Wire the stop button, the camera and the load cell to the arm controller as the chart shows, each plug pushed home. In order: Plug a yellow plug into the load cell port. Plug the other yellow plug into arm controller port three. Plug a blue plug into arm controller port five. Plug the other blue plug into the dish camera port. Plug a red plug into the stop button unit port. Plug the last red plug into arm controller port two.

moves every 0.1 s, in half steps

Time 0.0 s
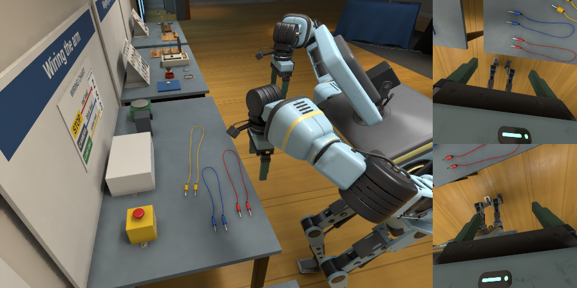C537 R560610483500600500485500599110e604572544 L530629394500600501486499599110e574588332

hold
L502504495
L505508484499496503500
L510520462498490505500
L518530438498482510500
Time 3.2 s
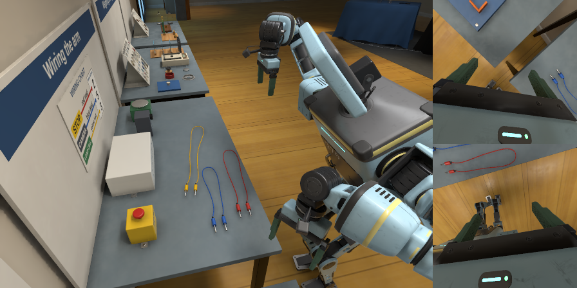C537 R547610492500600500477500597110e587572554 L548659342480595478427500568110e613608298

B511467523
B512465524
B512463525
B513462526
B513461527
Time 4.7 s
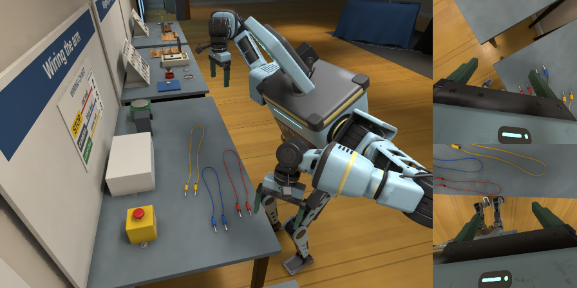C537 R501611511500600500452500588110e523572582 L542659367486595474411500546110e617608342

B507479515
B506482512
B504486510
B503490507
B502494504
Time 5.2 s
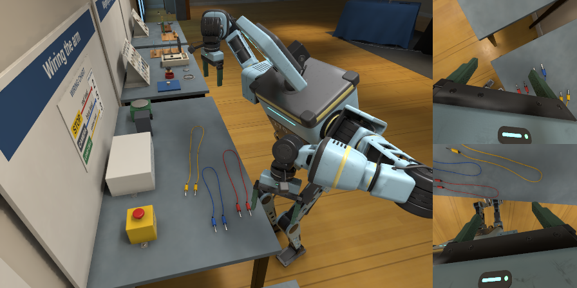C537 R494610513500600500449500586110e512572585 L541659370487595473410500543110e617608349

hold
hold
hold
hold
hold
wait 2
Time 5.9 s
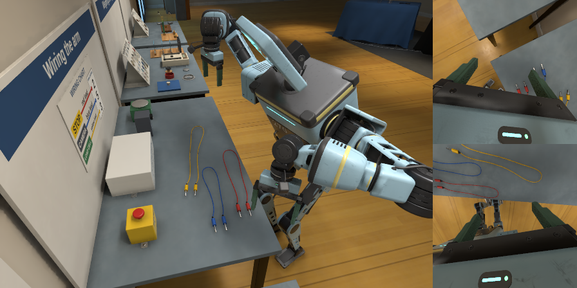C537 R494610512500600500448500586110e511572585 L541659370487595473410500543110e616608349

R502500499497502499500
R503500496494506496500
R503500496490510494500e505506511
R504500494485512492500
R506498490480516490500e509512522
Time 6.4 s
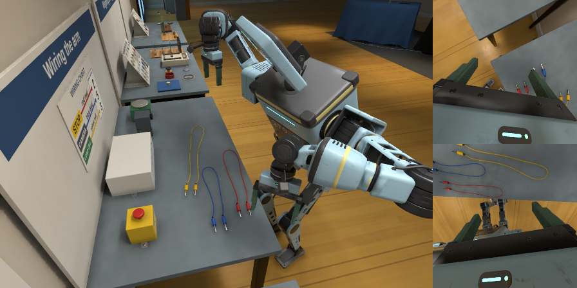C537 R495610511504600492454509589110e512574587 L541659370487596473410500543110e616608349

R507496488478520486500e510514524
R508492485473524482500e511518528
R509490482468528480500e511526532
R508484480464530476500e510530535
R506478477462532472500e509534536
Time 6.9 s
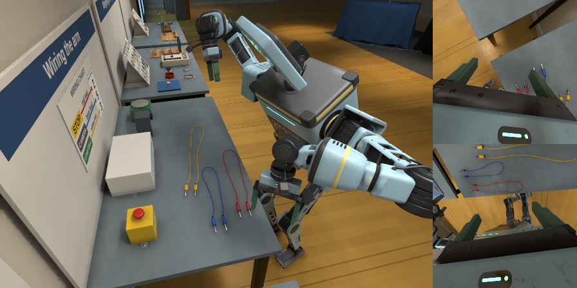C537 R497609508514594468476535591110e515579595 L541659370487596473410500543110e616608349

R503470474459536467500e509538536
R501462475456538461500e509544536
R497452475453538454500e507548537
R491444478450538449500e502556535
R483436479449538442500e498560532
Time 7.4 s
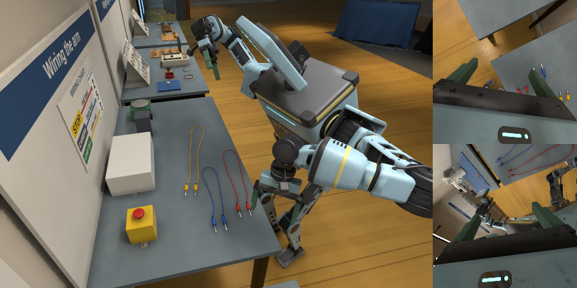C537 R497597500526560424529570565110e517591605 L541659370487595473410500543110e616608349

R475430486449534436500e495562527
R465424493450532429500e491564522
R455422500449528423500e486568518
R446426504450524416500e481570511
R436432507451518410500
